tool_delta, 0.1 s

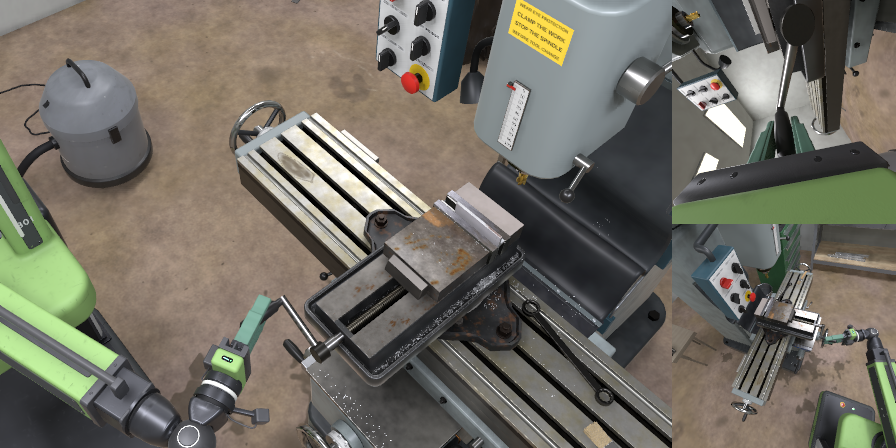R -119 1041 602, 37 -3 93, -6 100 6, 26. Camera 2047, 1 80 60, 100 -1 0

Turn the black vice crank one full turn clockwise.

R508475495512505522495
